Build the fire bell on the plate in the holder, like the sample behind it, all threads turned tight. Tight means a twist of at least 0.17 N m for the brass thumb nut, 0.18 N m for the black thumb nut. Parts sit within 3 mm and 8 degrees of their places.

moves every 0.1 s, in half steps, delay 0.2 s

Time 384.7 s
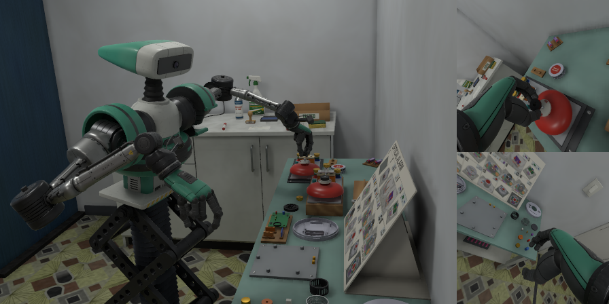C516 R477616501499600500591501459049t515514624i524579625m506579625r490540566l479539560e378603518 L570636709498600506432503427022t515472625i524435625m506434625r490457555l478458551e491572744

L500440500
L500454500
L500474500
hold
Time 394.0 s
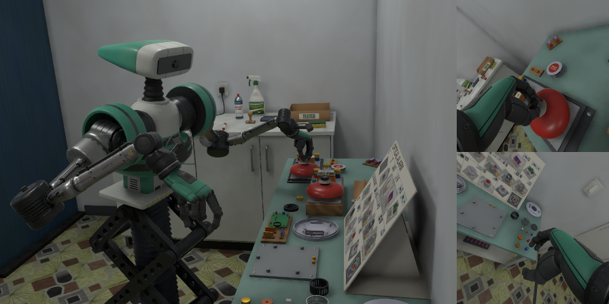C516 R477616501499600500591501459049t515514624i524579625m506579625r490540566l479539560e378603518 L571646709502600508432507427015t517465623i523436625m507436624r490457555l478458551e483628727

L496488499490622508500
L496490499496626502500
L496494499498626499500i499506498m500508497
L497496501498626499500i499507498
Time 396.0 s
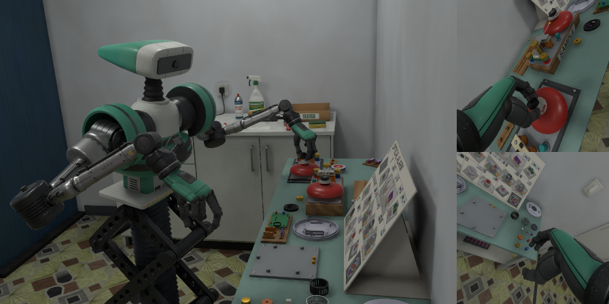C516 R477616501499600500591501459049t515514624i524579625m506579625r490540566l479539560e378603518 L571644709498600501419498558026t515473624i523432625m506432625r490458558l478460552e475622735

L499500497501376498500m500499500
L501500498501376498500t500496500i501502500m500503500r500501505l501501504
L502500497500376500500t500494500i501505500m500505500
L504498498500382500500
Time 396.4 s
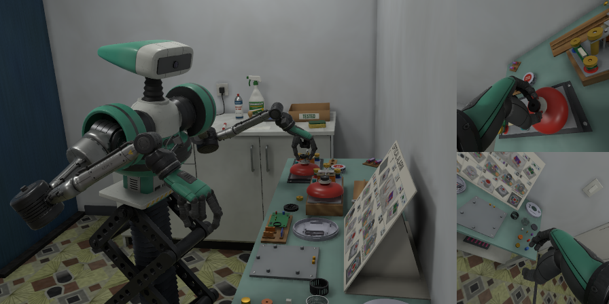C516 R477616501499600500591500459049t515514624i524579625m506579625r490540566l479539560e378603518 L570644708499600500403499476031t515476624i523430625m506430625r490460565l479461558e473626732

L503498499502420501500t500496500i500505500m500505500
L500500500502472501500t500499500i499501500m500501500
L497502501502540501500t501494498i499503499m500502499r500500498l500500499
L497500501502592501500t501489497i499505498m500503498r500500497l500500497
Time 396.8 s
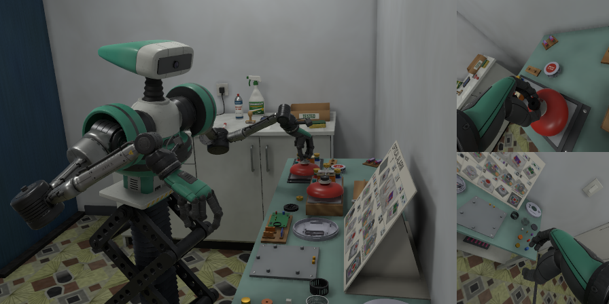C516 R477616501499600500591501459049t515514624i524579625m506579625r490540566l479539560e378603518 L571644708500600500430500428022t515472625i524434626m506436625r490460566l479461559e484626729

L498500503502620501500t501488497i499506498m500504498l501500497
L499500502500626500500i499507498m500504498r500500497
L501500503500626500500i499508498m500504499r500500497l501499497
L502498501498626499500t502492498
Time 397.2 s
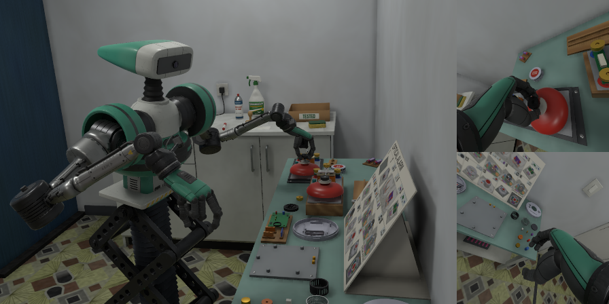C516 R477616501499600500591500459049t515514624i524579625m506579625r490540566l479539560e378603518 L570644708498600501400498493017t514468623i524434625m506438624r491460563l479461556e472625733

L502498501498626499500i499509498r500500497l500500498
L502498501498626499500t502491498r500500497l500500498
L503498499498626499500
L503498499498626499500
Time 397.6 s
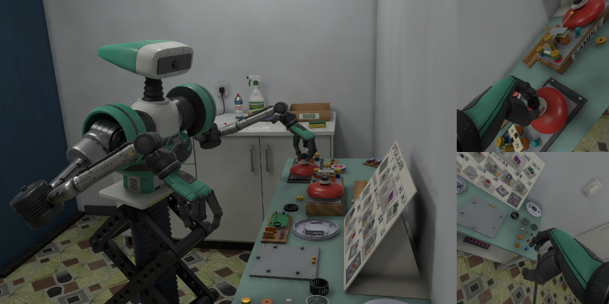C516 R477616501499600500591500459049t515514624i524579625m506579625r490540566l479539560e378603518 L571645709499600501430498571015t514467623i524435625m506440624r491460559l479460554e477619736

L503498499497626501500t502491498i498509498m500502500r499499498l500499499
L501496498499616502500
L501496503500574500500t501494498m500503499l500499499
L499498502498530499500i500501500r500499499l500499499
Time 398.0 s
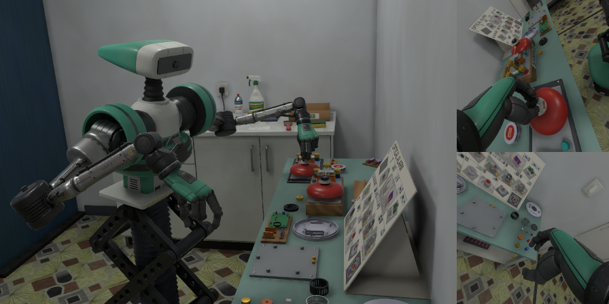C516 R477616501499600500591500459049t515514624i524579625m506579625r490540566l479539560e378603518 L571644709499600501509500600005t516461622i523442624m506441624r490460557l479460552e496605737

L497500501t500499500m500501500r500498499
L500498500500500500500t500502501i501500500m500499501
Lt499505502i501499501m500497502r500499500l500500501
Lm500498501r500500502l500501502
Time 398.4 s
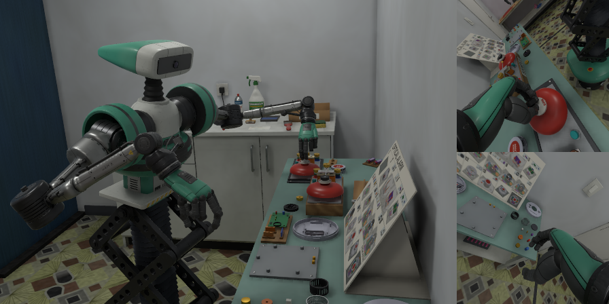C516 R477616501499600500591500459049t515514624i524579625m506579625r490540566l479539560e378603518 L571644709500600500522500598002t516460622i523442624m506443623r490458556l478459551e498602737

Lr500501503l501501503
L500492500t500502500i500499500m500498500r500501504l501501503
L500484500t500502500r500501503l501501503
L501480498i500498500r500500503
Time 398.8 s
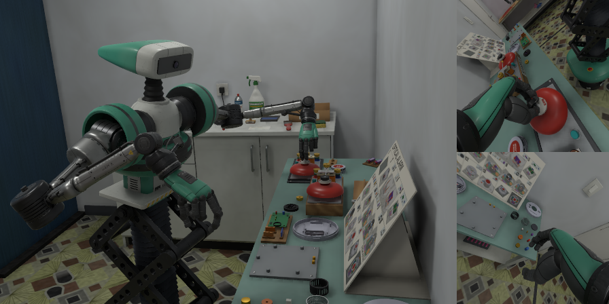C516 R477616501499600500591501459049t515514624i524579625m506579625r490540566l479539560e378603518 L571644709500600500522500598008t515464624i524441625m506441624r490459559l479460553e499602737

L502482497t500502501m500499501l500501502
L509486494500494500500r500500502l500500502
L516490491500486500500t500499500i500501500m500501500l500500501
L521494487500482500500i500501500
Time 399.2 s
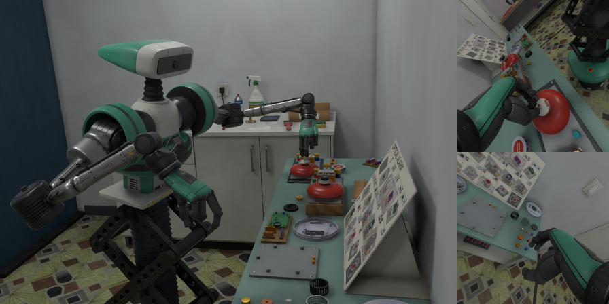C516 R477616501499600500591501459049t515514624i524579625m506579625r490540566l479539560e378603518 L572640708500600500520500598013t515467624i524439625m506438625r490459562l479461557e499601737

L524498485500480500500t500499500m500501500
L524498485500480500500
L524500485500480500500t500501500
L524498485498482499500i500499500e504490501
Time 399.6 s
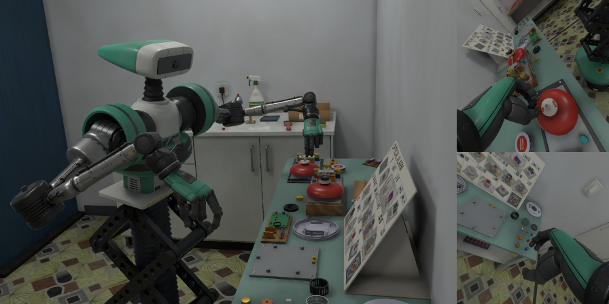C516 R477616501499600500591501459049t515514624i524579625m506579625r490540566l479539560e378603518 L577640706499600500507500600012t515466624i524440625m506439625r490459563l479461557e501600736

L524500485498482499500r500500501l500500501e504488501
L524500485500480500500m500499500
L524498485500480500500
L524498485501482498500
